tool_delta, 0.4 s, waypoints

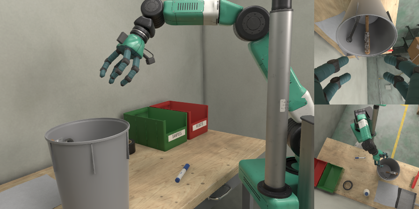R -139 82 799, -53 76 -36, 56 0 -83, 64, tips 18 -40 141, 18 40 141, -18 40 141, -18 -40 141. Camera 488, -1 21 98, 100 6 0

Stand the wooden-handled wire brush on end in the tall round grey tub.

done
